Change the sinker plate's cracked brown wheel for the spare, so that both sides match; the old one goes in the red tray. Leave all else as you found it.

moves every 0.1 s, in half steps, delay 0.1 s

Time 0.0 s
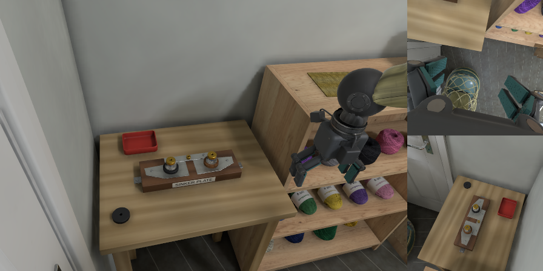C542 R577630358500600499599500514112e660512294

hold
B502500505
B508500517
B517500533
R495504503 B524501547
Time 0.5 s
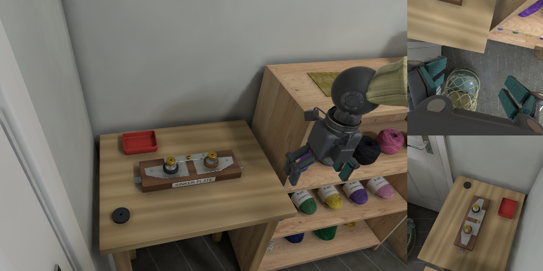C542 R572630359499600500599501517112e658512297

R495502503 B529502559
R494500498 B533502566
B535502567
B534502566
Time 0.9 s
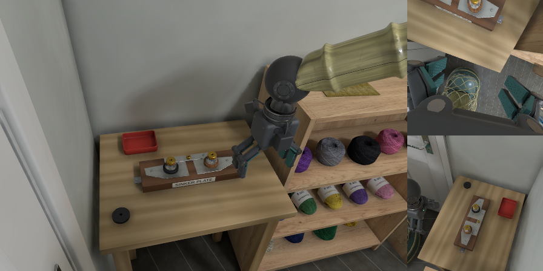C542 R540630365500600499594500534112e638512318

B531502562
B526501551
R501498498 B519501537
R504498500 B511501522
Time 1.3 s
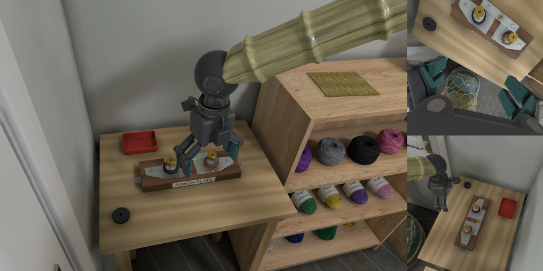C542 R510631366500600499587500550112e612512336

hold
R506496499
hold
hold
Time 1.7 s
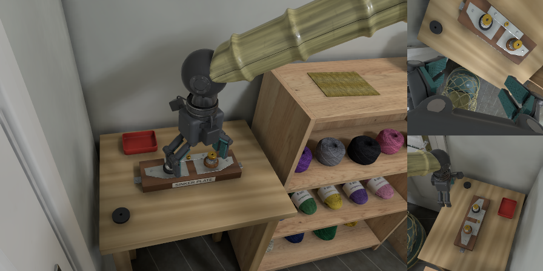C542 R507630365500600499585500552112e607512340

hold
hold
hold
hold
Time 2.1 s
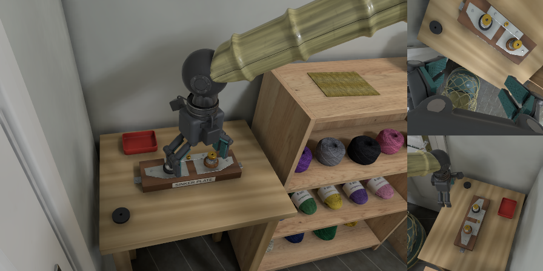C542 R507630365500600499585500552112e607512340

hold
R501500506500526500468
R504500512500554500500
R508498520500578500500e471476449
R514500529500594500500e466476443
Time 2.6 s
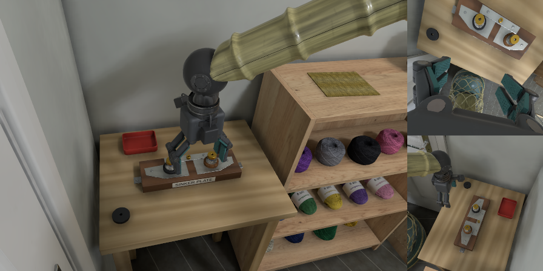C542 R507630367500600499594500534092e605510336

R521500543502602501500e463478444
R526502551502602501500e460484449
R528504555500602500500e455490453
R531508557500602500500e447496457
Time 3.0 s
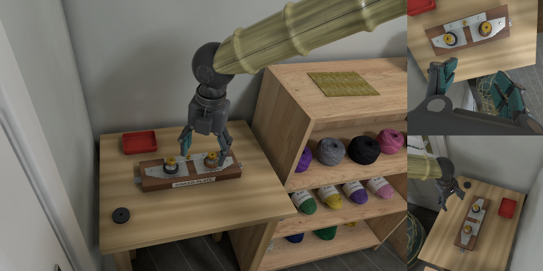C542 R511631375499600500593501462080e597506324

R527512559501602498500e441502465
R526516558501602498500e434508473
R519520554500602500500e426514474
R513524549502602501500e420520475
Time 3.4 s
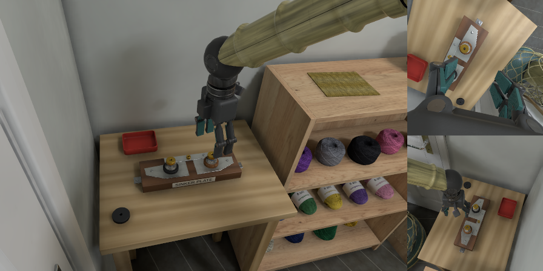C542 R517633388500600499540499408080e585506317

R507524543503602499500e417526476
R503522536501602498500e419530474
R499518526501598498500e433528481
R497514519502590501500e462518496
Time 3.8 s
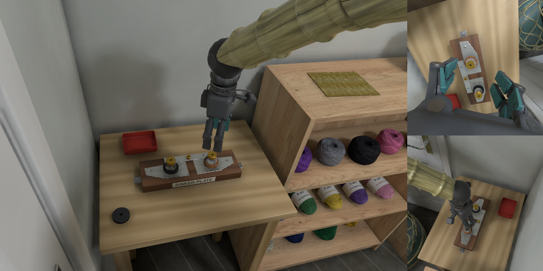C542 R519639398500600499464499407080e568511313

R498512513502574501500e489508509
R501510510500556500500e498506513
R500506507500532500500e502504508
R499504502
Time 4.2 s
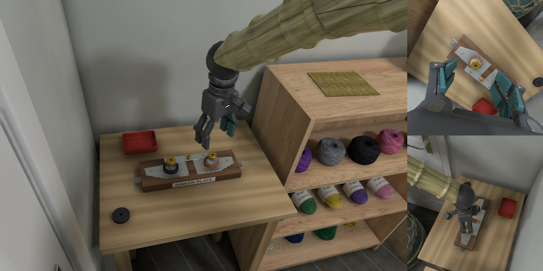C542 R519642401500600500420500440080e563514313

hold
R500502500
R500502500
hold
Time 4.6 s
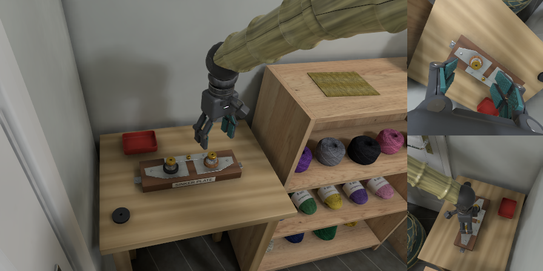C542 R518642402500600500417500444080e563515314

R499500497500500500462
R499504497
R499512497
R499526497
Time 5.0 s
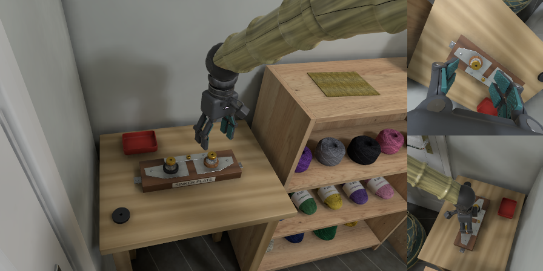C542 R518643401500600500417500444067e563515314

R498538496
R498544496e489514519
R499546497e490514522
R500542500e489514519
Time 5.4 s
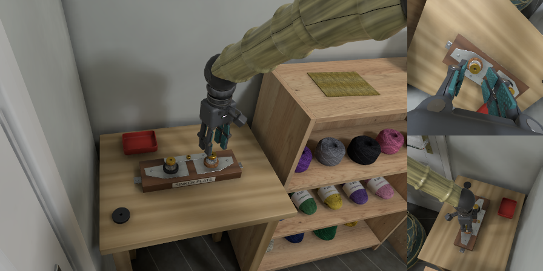C542 R518650401500600500417500444042e561517317

R500536500e491514518
R500526500e494510513
R500518500e494508508
R500510500e497504505
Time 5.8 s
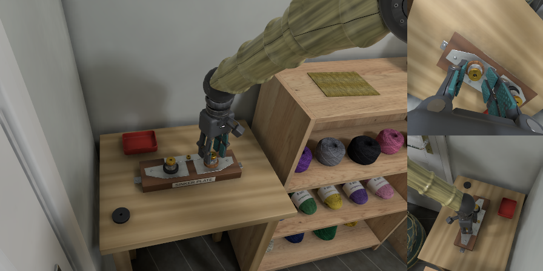C542 R518658401500600500417500444042e559520321

R498504499e499502502
hold
R501500498501500498472
hold
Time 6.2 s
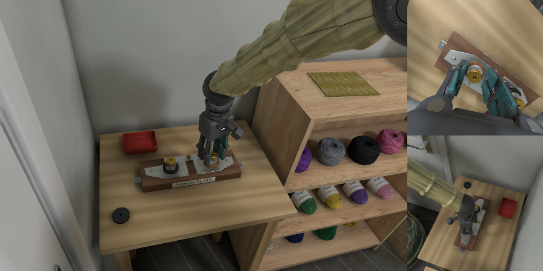C542 R518660401500600500417500444042e559521321

R500498500500500500500
R500498500
hold
hold
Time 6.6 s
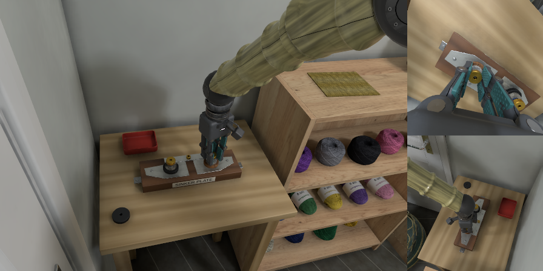C542 R518660401500600500417500445023e558521321

R498498499500484500500
R498500499500462500500
R498500499500432500500e551490539
R498500499500404500500
